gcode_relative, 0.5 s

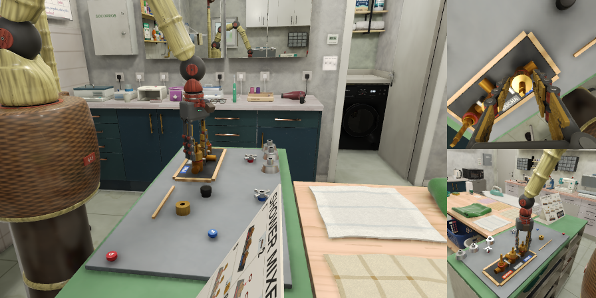R 545 98 969, 0 0 -100, -61 -80 0, 45. Base. Camera 778 -817 1307, -14 93 -33, 99 14 -2

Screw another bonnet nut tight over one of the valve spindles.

G91 G1 X-0.4 Y-0.3 Z0.4 A-0.1 B0.2 C30.4 S27.5
